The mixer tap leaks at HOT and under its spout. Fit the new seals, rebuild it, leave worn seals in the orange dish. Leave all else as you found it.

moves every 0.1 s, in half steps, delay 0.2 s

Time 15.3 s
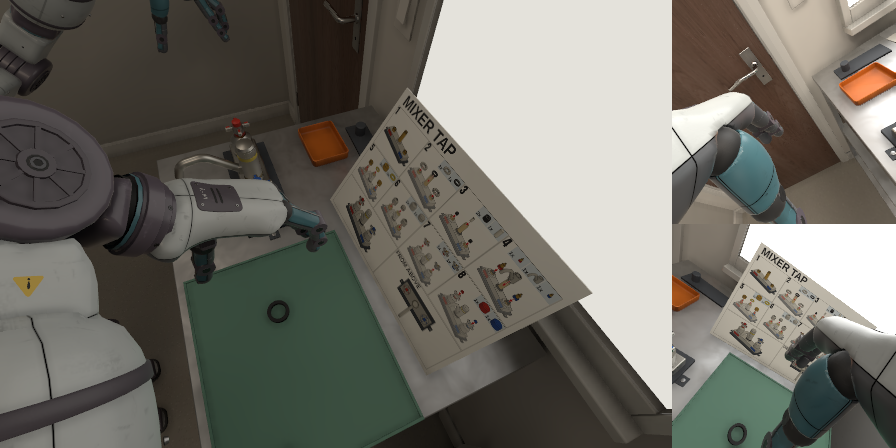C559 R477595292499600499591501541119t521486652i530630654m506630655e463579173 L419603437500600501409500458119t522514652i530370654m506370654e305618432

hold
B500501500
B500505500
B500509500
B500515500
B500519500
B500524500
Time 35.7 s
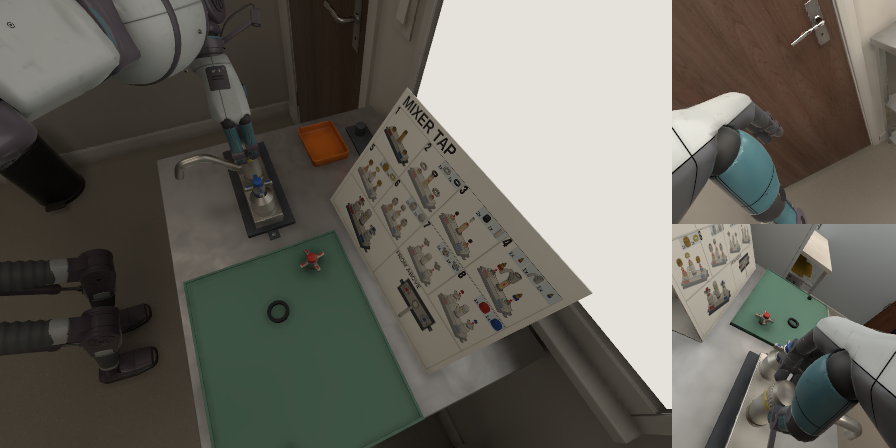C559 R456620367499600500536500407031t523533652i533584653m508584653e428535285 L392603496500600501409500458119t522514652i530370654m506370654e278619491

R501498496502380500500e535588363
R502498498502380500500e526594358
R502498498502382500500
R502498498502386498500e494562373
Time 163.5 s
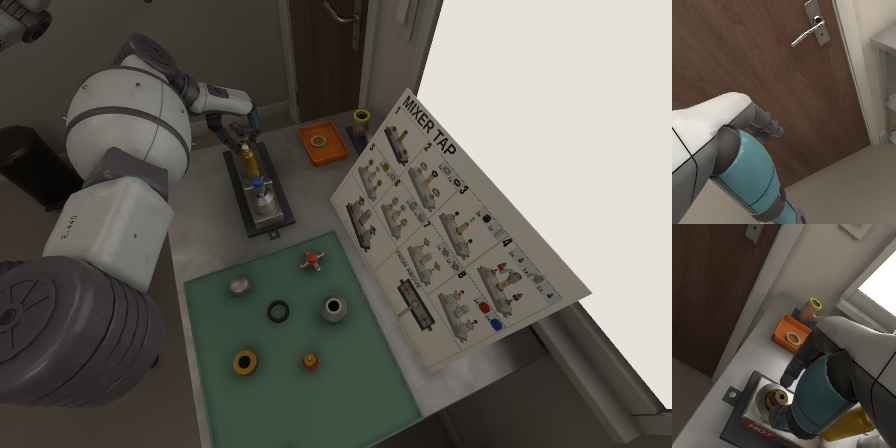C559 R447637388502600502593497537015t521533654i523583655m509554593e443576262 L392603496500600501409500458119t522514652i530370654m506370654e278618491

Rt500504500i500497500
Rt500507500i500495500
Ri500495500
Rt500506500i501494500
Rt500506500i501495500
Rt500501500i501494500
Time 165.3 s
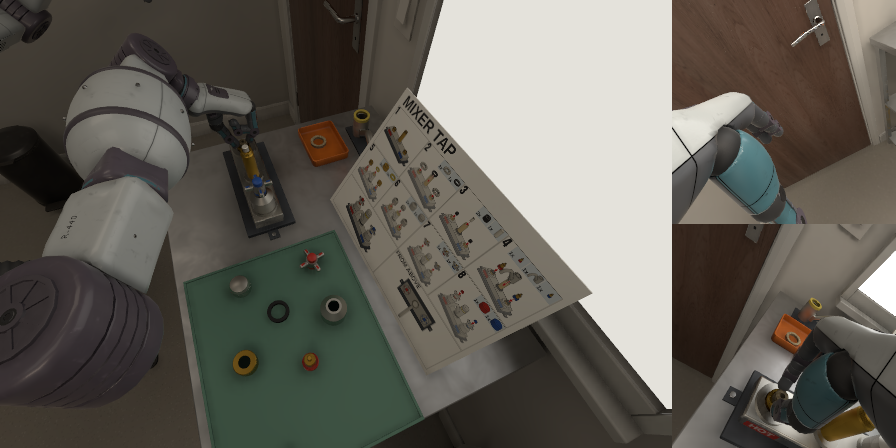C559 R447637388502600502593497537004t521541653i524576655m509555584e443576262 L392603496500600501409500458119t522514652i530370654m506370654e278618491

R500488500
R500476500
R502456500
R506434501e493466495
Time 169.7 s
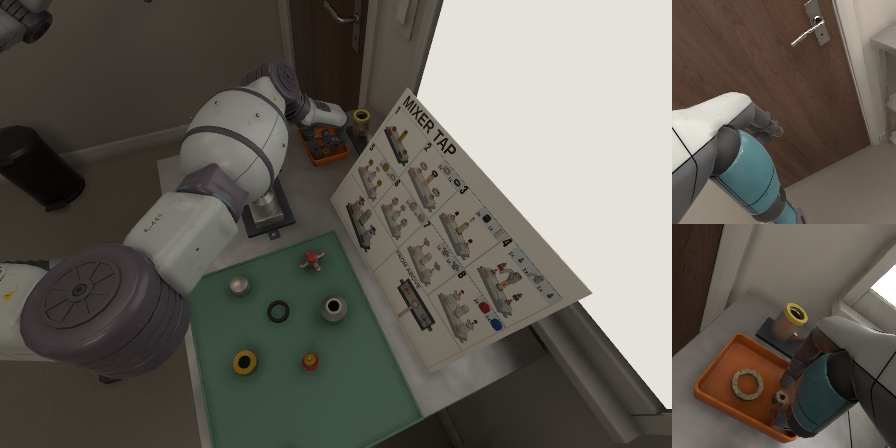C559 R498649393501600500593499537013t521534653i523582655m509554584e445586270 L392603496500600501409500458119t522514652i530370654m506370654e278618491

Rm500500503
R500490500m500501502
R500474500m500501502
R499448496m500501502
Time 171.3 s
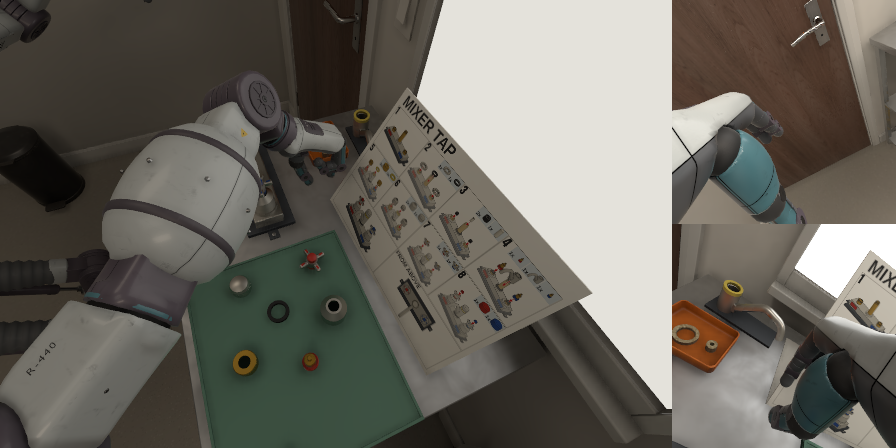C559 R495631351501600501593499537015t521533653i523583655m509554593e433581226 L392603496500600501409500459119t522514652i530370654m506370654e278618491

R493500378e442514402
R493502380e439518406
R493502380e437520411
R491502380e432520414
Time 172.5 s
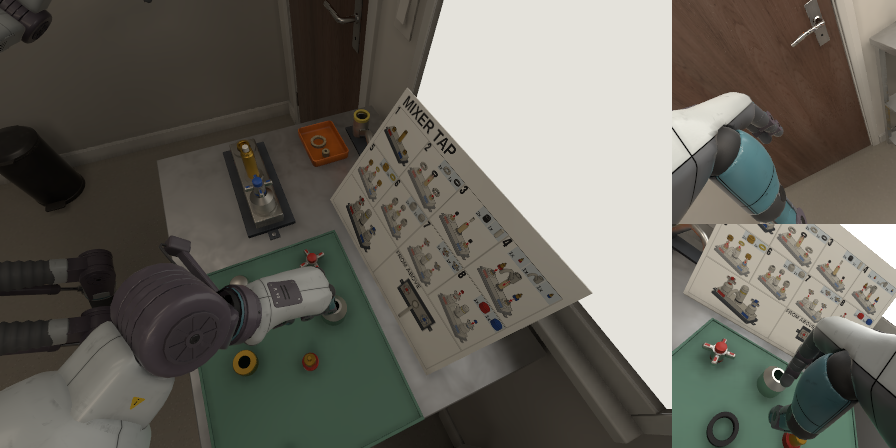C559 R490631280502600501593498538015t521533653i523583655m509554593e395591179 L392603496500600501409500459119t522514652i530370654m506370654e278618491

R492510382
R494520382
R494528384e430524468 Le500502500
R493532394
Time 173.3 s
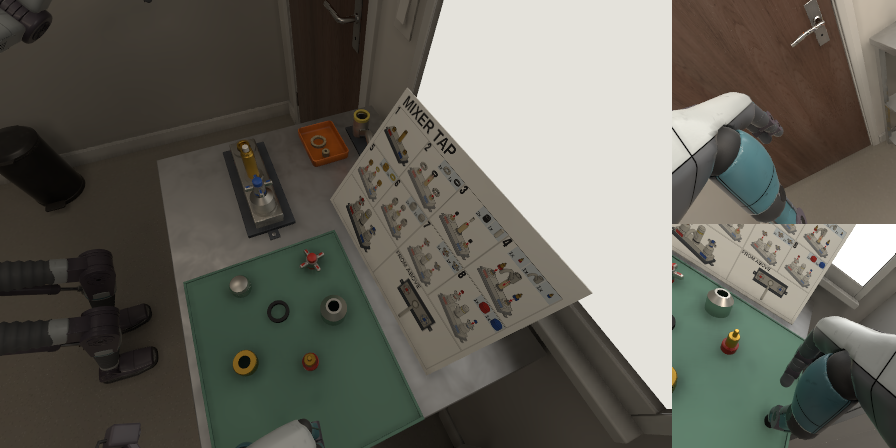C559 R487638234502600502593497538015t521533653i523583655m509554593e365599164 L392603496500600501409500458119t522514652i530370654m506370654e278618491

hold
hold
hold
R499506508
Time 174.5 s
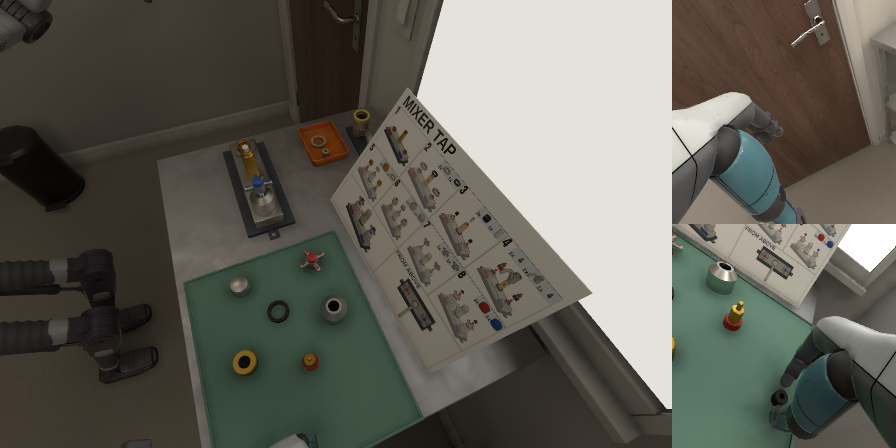C559 R486648232502600500593498538015t521533653i523583655m509554593e363599163 L392603496500600501409500459119t522514652i530370654m506370654e278618491

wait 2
Rt500504500i500496500
Rt500506500i501494500
Ri501494500
Rt500505500i501494500
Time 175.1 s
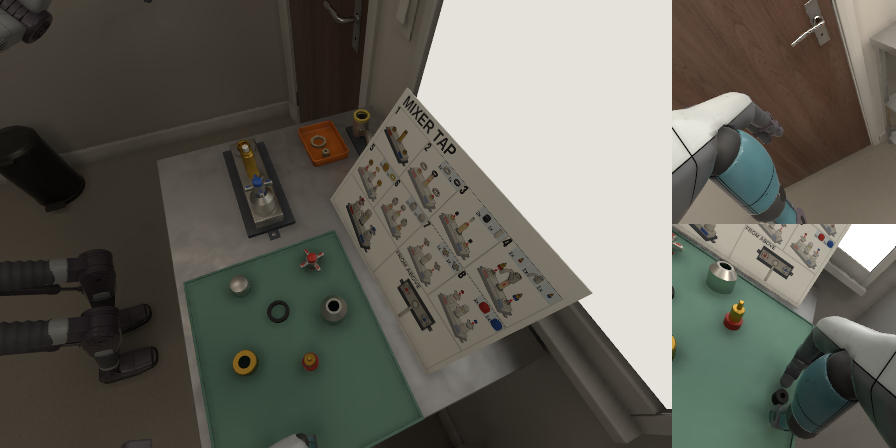C559 R486648232502600501593498538012t521535653i523581655m509554593e363599163 L392603496500600501409500458119t522514652i530370654m506370654e278618491

Rt500505500i501494500
Rt500501500i500498500
Rt500503498i500496498m500500499
Rt501507497i501492497m500500497
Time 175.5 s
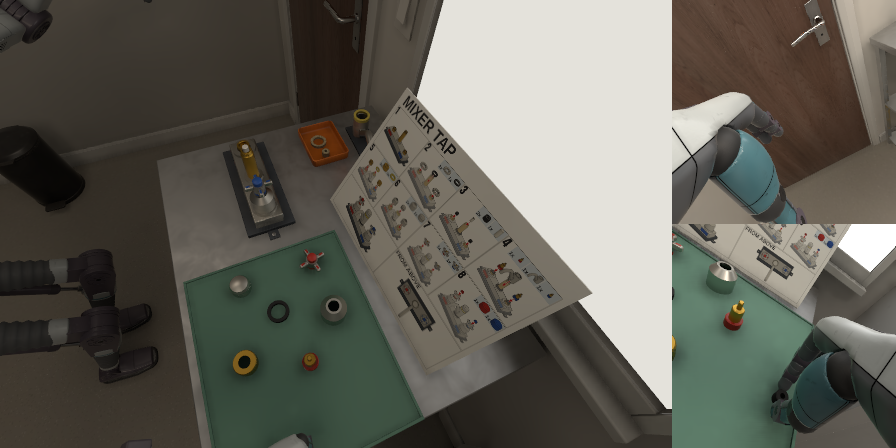C559 R486648232502600501593498538005t521540654i524576656m509554593e363599163 L392603496500600501409500458119t522514652i530370654m506370654e278618491

Rt501510497i502491497m500499496
Rm500500496
Rm500500496
Rm500500496
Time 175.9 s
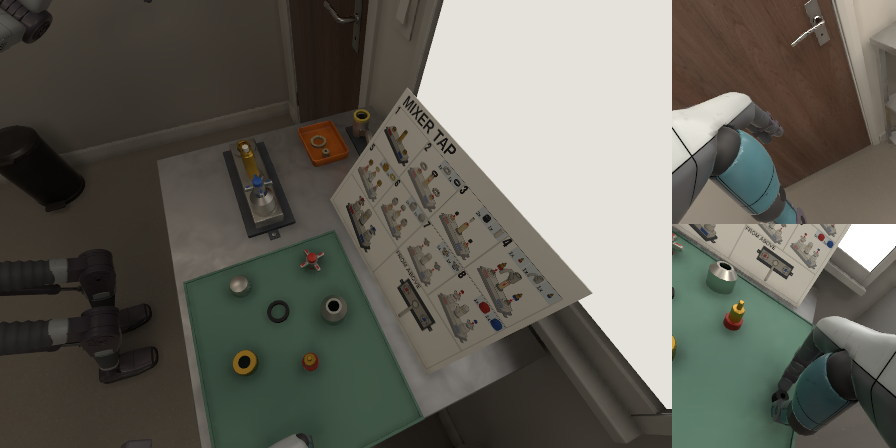C559 R486648232502600501593498538003t522541653i524575655m509553589e363599163 L392603496500600501409500458119t522514652i530370654m506370654e278618491

Rm500500496
hold
Rt501508498m500500496
R500498500
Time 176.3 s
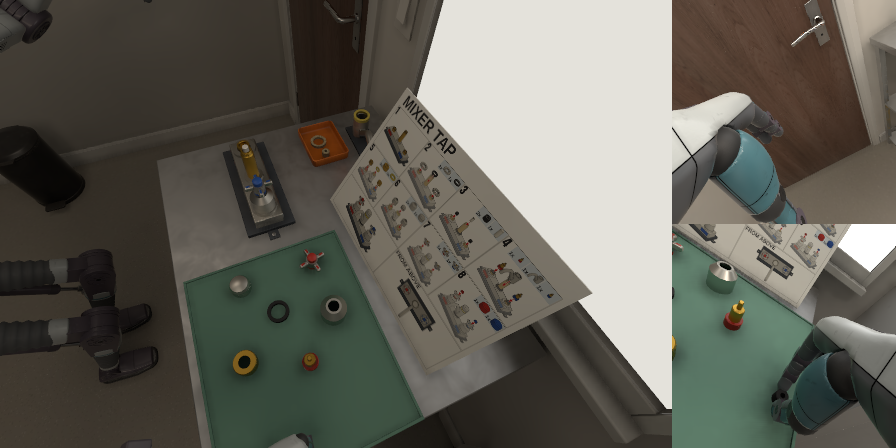C559 R486648232502600501593498538003t522541653i524575655m509554584e363599163 L392603496500600501409500458119t522514652i530370654m506370654e278618491

R500484500m500500496
R500468502
R496446515m500501498e507504505
R491434532e517502505
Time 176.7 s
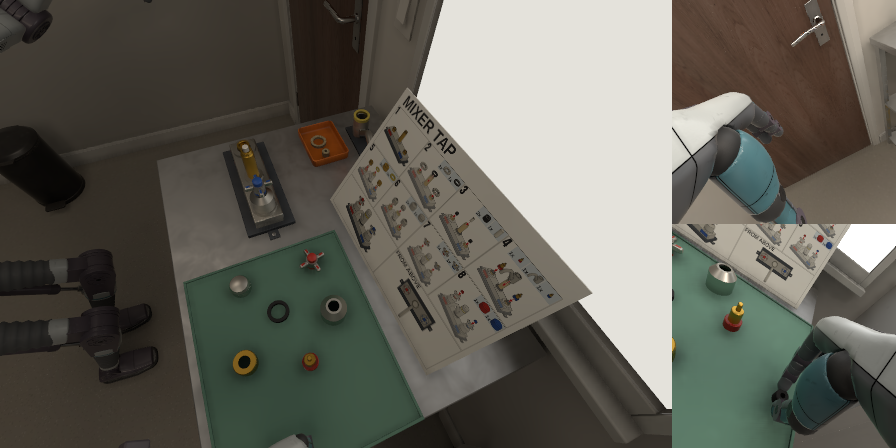C559 R486645232502600501593498538003t522541653i524575655m509554580e363599163 L392603496500600501409500458119t522514652i530370654m506370654e278618491

R485438561e526496510
R479454584e534490513
R476468603
R475472609
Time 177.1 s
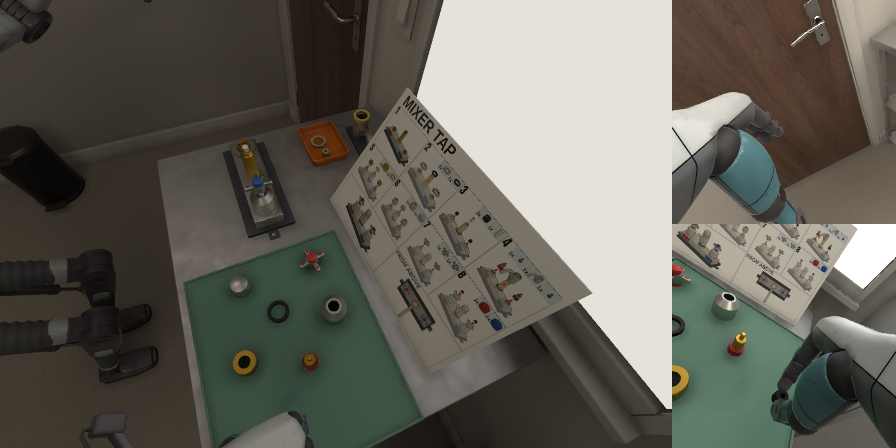C559 R484634241502600501593498538004t522541653i524575655m509555579e366599164 L392603496500600501409500458119t522514652i530370654m506370654e278618491

R473474612
R473474610
R471476612
R471476612
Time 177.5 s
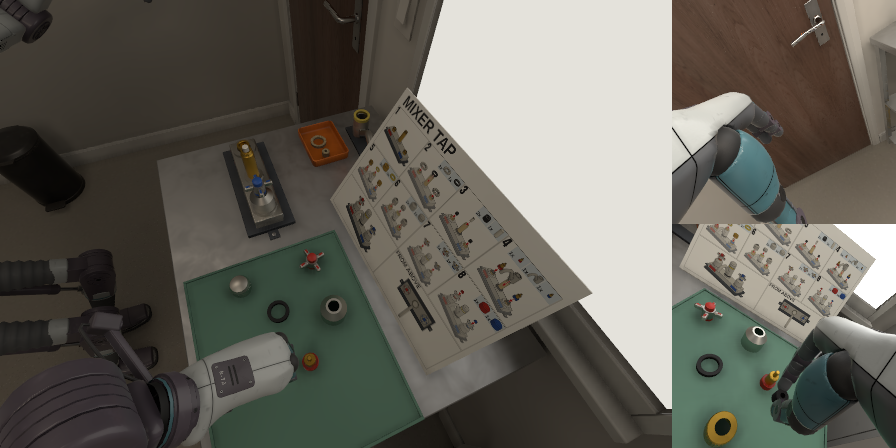C559 R478628263502600500593498538004t522541653i524575655m509555579e375596168 L392603496500600501409500458119t522514652i530370654m506370654e278618491

R473476612
R473474612
R473474612e573468553 Le498500500
R473474612e574464557
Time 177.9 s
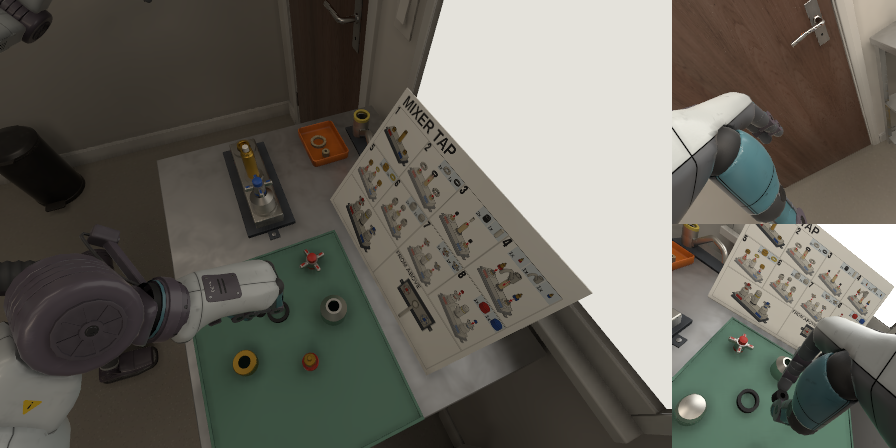C559 R472623285502600500593498537004t522541653i524575655m509555579e389592175 L392603496500600501409500458119t522514652i530370654m506370654e278618491

R473472610e573460564
R471476610
R473474612
R473476612
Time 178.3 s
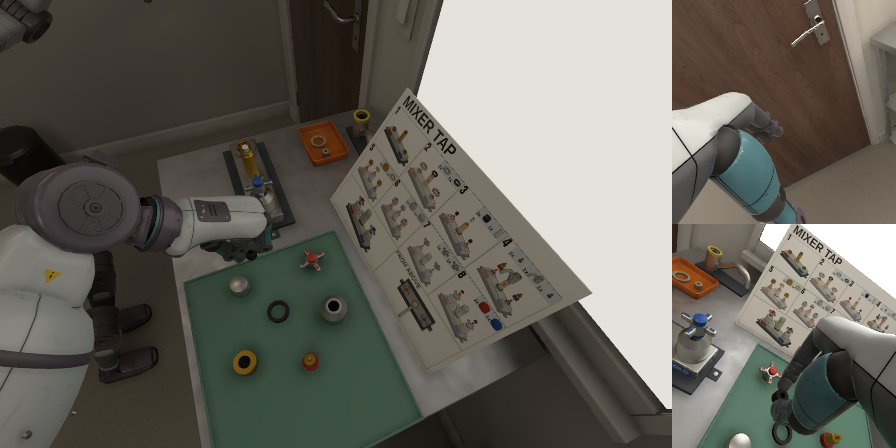C559 R466617310502600500593498537004t522541653i524575655m509555579e408583190 L392603496500600501409500458119t522514652i530370654m506370654e278618491

R473478612e566460585
R471482612502500500500
R471486614
R471490614e557468602
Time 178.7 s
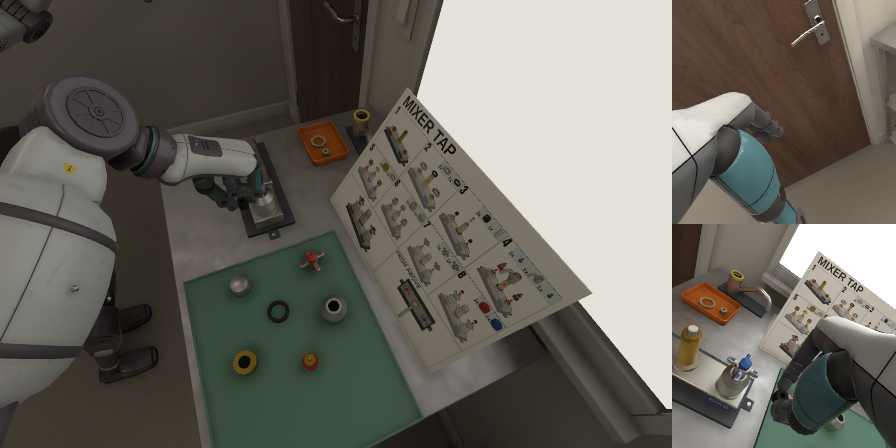C559 R461613330502600500593498537004t522541653i524575655m509555579e419578204 L392603496499600501409500458119t522514652i530370654m506370654e278618491

R471494612e552468609
R471494612e546470610
R471498614e540470613
R473500612
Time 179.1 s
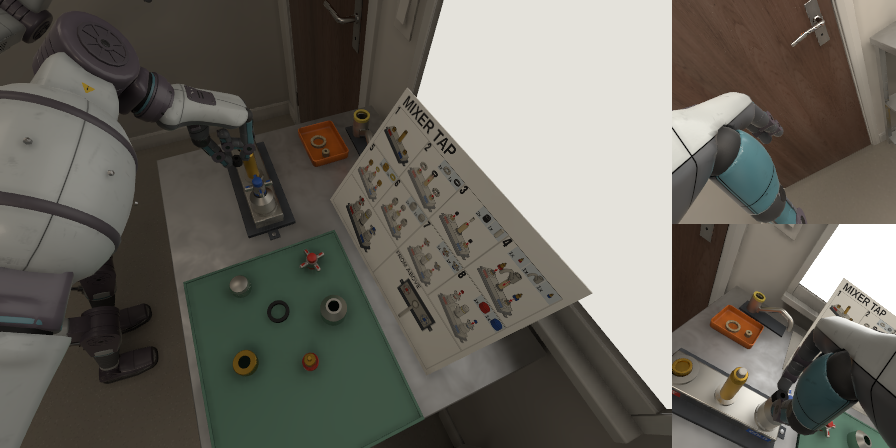C559 R455611356502600501593498537004t522541653i524575655m509555579e433570230 L392603496500600501409500458119t522514652i530370654m506370654e278618491

R475506601
R477520589
R482544576e519506580
R484566567e517516568
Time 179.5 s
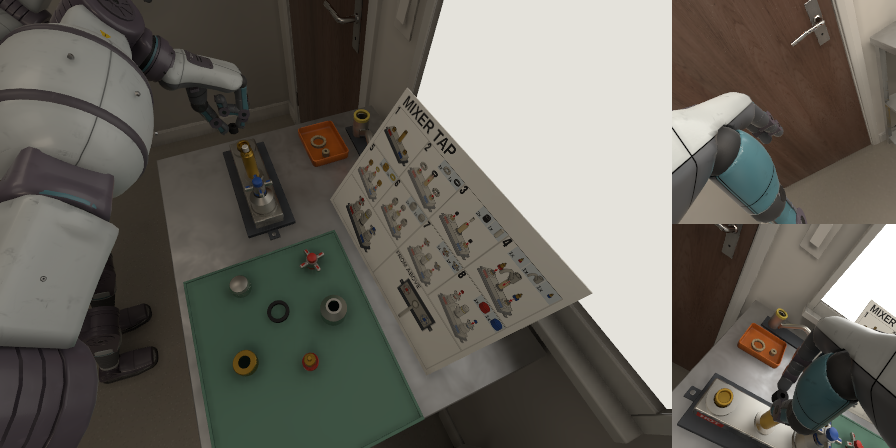C559 R450612375502600501593498537004t522541653i524575655m509555579e438566247 L392603496500600501409500458119t522514652i530370654m506370654e278618491

R489578546e514530550
R494578525e512538526
R497560509e507530509
R498538500
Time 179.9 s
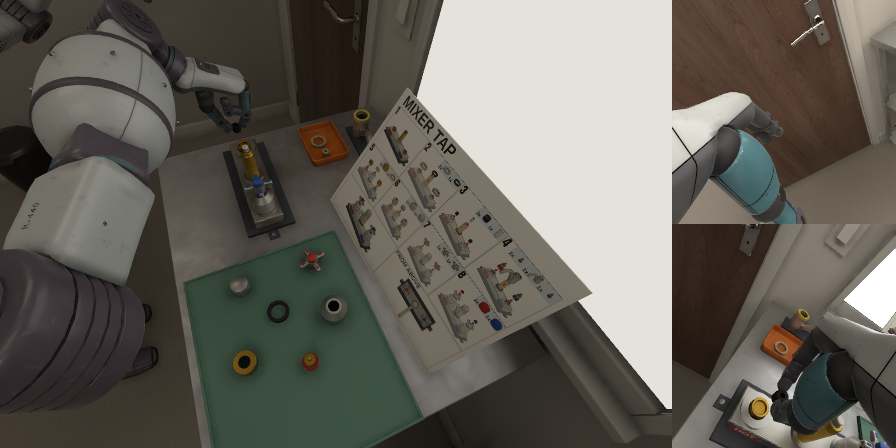C559 R447627387502600500593498537004t522541653i524575655m509555579e442572262 L392603496500600501409500458119t522514652i530370654m506370654e278618491

R500518498
hold
Rt502508498m500501500
hold
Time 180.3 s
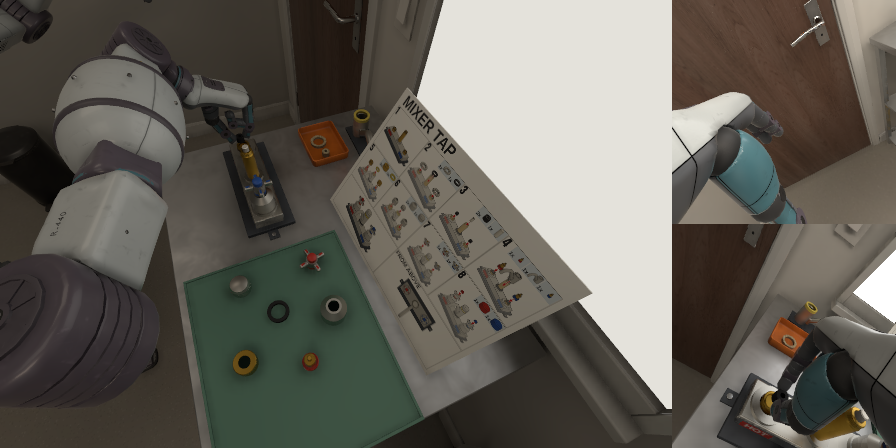C559 R447632387502600501593497537004t522541653i524575655m509555579e442574262 L392603496500600501409500459119t522514652i530370654m506370654e278618491

hold
R500504500
R498508500
R498510500
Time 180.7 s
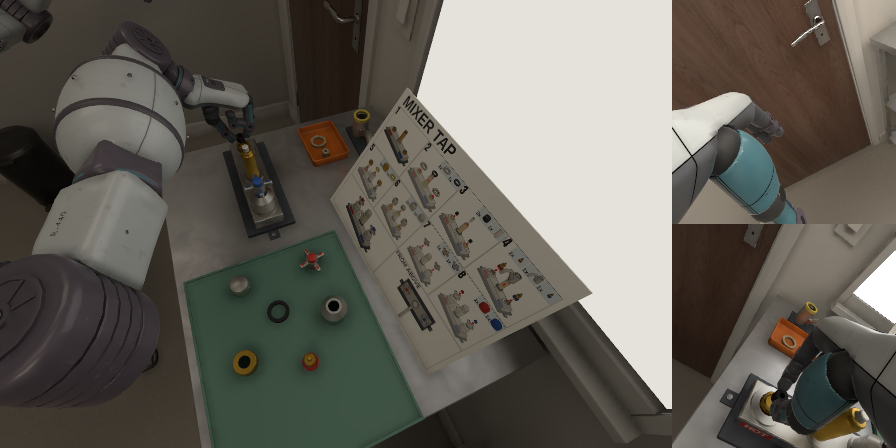C559 R447632387502600501593497537004t523541653i524575655m509556579e442574262 L392603496500600501409500458119t522514652i530370654m506370654e278618491

R500510500
R500510500
R500508500
R500508500
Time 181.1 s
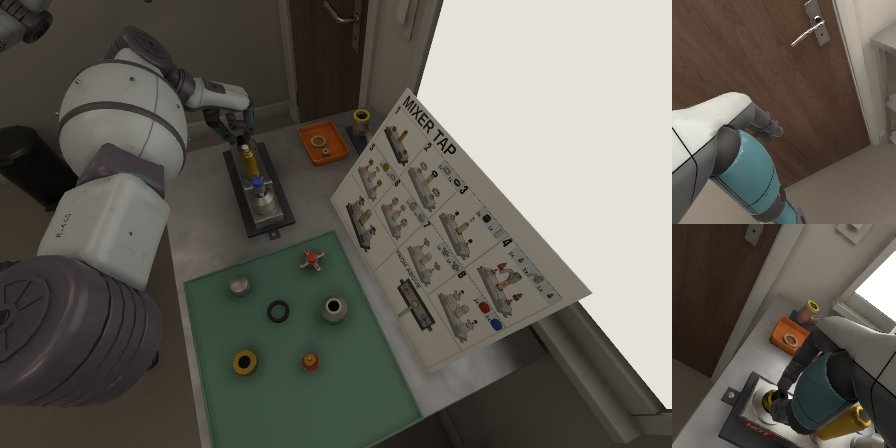C559 R447634387503600501593497538004t523541653i524575655m509556579e443575262 L392603496500600501409500458119t522514652i530370654m506370654e278618491

R500508500
R500508500
R500508500
hold
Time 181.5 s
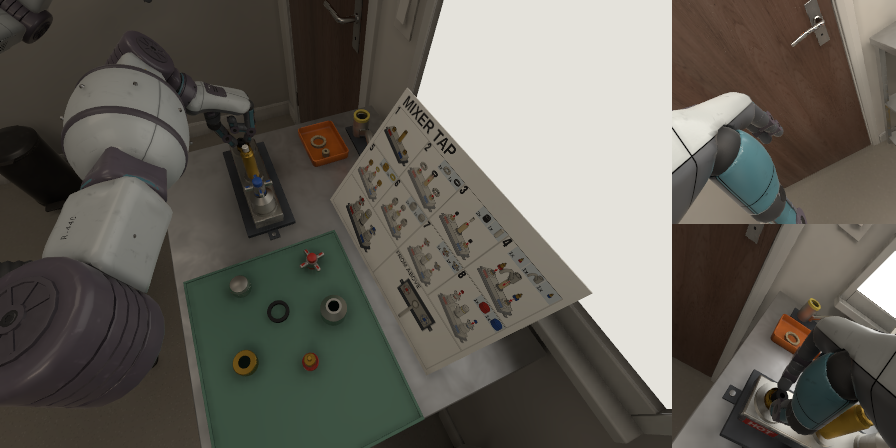C559 R447636387502600501593497537004t523541653i524575655m509556579e443576262 L392603496500600501409500458119t522514652i530370654m506370654e278618491

R500500500
hold
hold
hold
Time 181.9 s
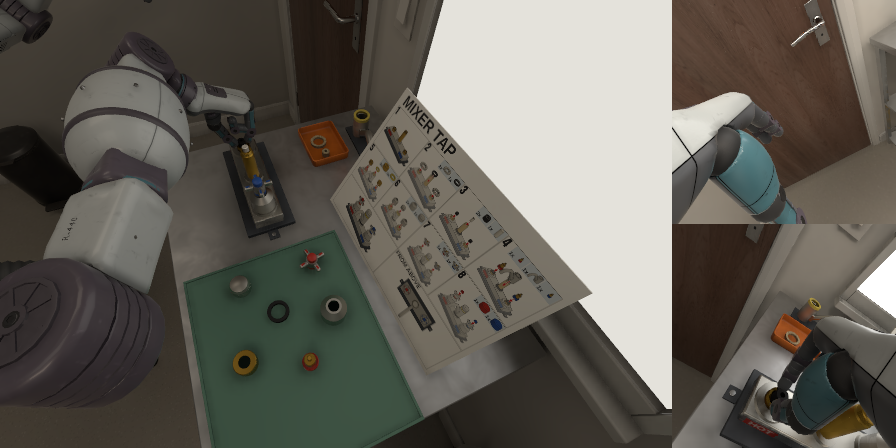C559 R447636387502600501593497537004t523541653i524575655m509556579e443577262 L392603496500600501409500458119t522514652i530370654m506370654e278618491

hold
hold
Rt500506499
Rt500503499i500496499
Rt500500499i500501500
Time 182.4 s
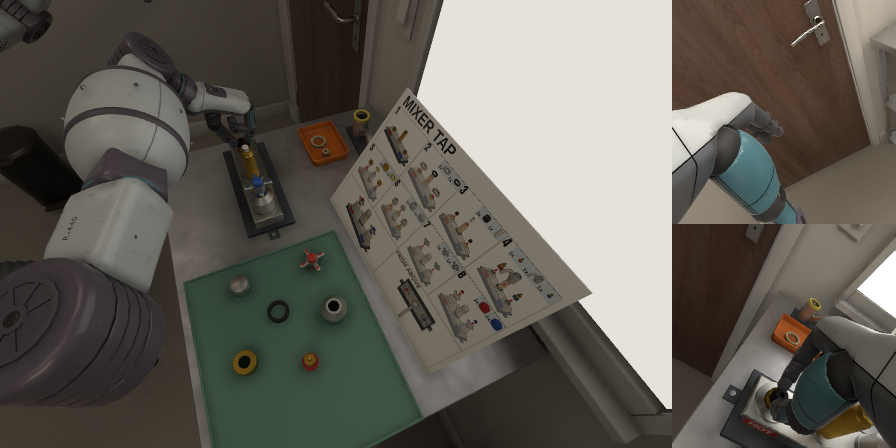C559 R447636387502600501593497537004t523541653i524575655m509556579e443577262 L392603496500600501409500458119t522514652i530370654m506370654e278618491

Rt500499500
Ri500501500
Rt500499500
Rt500498500i500501500
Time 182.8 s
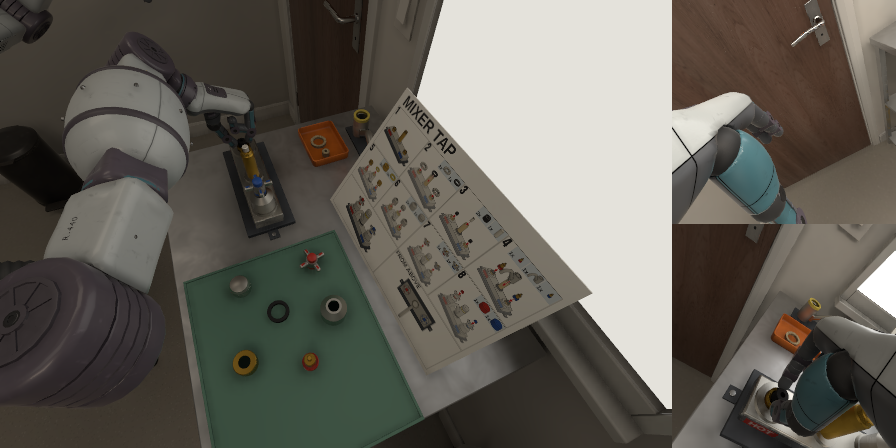C559 R447636387502600501593497537006t522540653i524577655m509556579e443577262 L392603496500600501409500458119t522514652i530370654m506370654e278618491

Rt501497500i500503500
hold
Rt500499500m500500501
Rt499499500i499501500m500499507
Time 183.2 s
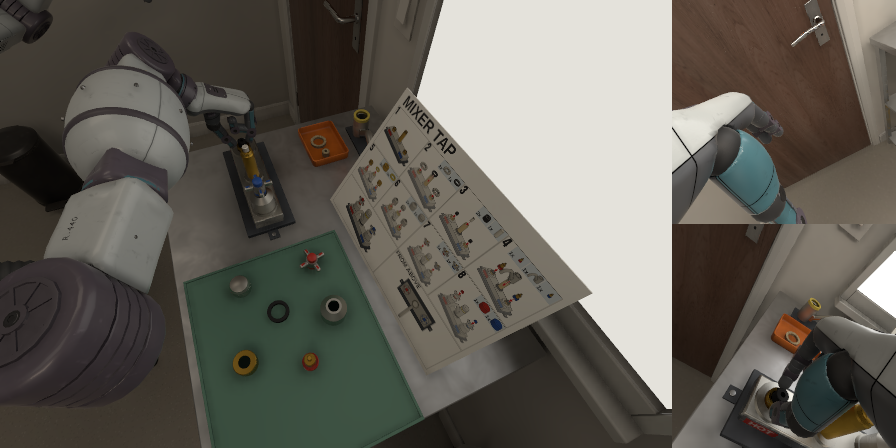C559 R447636387502600501593497537010t523537653i524579655m509556579e443577262 L392603496500600501409500458119t522514652i530370654m506370654e278618491

R500492498t499499500i499501500m500498509
R500480498m500499509
R500462500t499499501m500498505
R500448500498500500500m500500503
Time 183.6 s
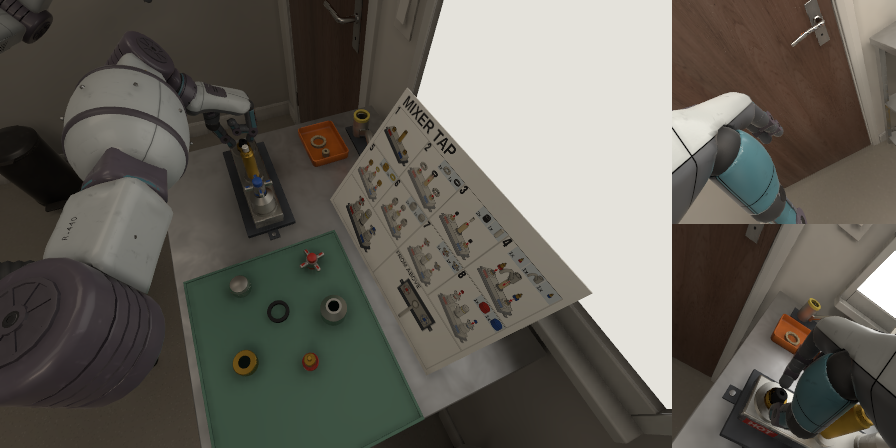C559 R447635387502600501593497537011t522536653i523581655m509554587e443577262 L392603496500600501409500458119t522514652i530370654m506370654e278618491

R500452500m499501503
R500466500e496478499
R500484500
Rm500500501
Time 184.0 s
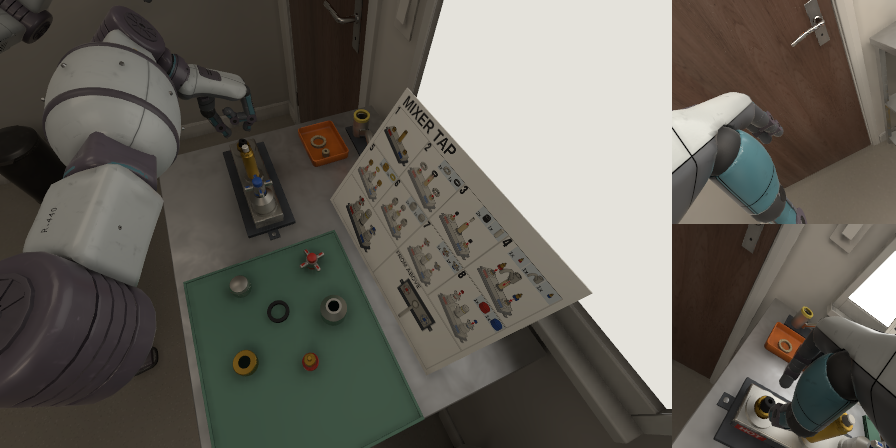C559 R447626387502600501593498538012t522535654i523581655m509554591e442573262 L392603496500600501409500458119t522514652i530370654m506370654e278618491

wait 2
R500500500t500499500i500501500
Rt500492501i499510502
Rt499477502i498526502
Rt499462500i498539499
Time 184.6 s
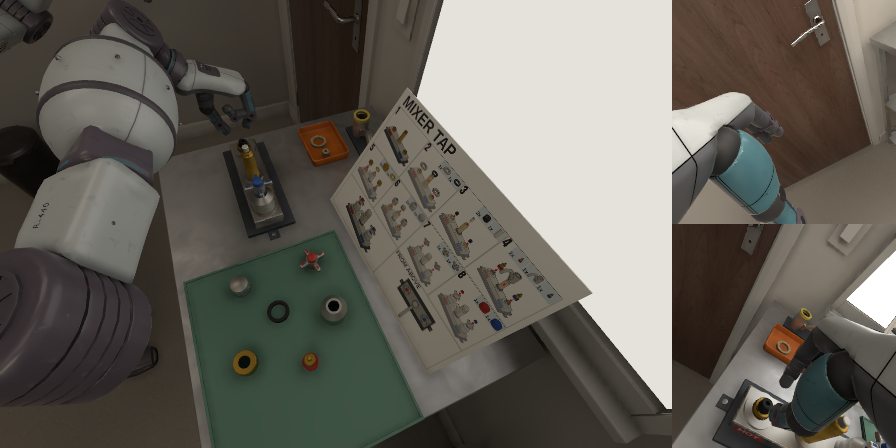C559 R447625387502600500593498538012t522535654i523581655m508554593e442571262 L392603496500600501409500458119t522514652i530370654m506370654e278618491

Rt501465498i500536496
Rt501473496
hold
hold
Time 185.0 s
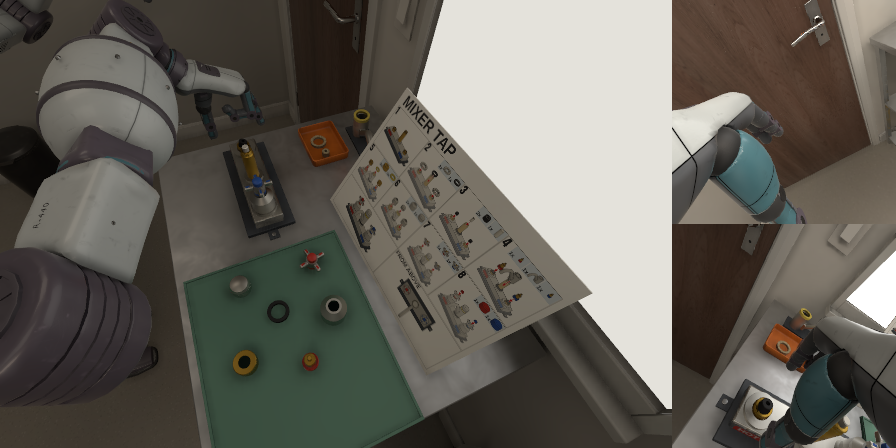C559 R447625387502600500593498538067t521500655i521621655m508554593e442571262 L392603496500600501409500458119t522514652i530370654m506370654e278618491

hold
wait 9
R500502500t500502501i500498501
R500506500t500506501i499495501
R502510502t500509501i499492501
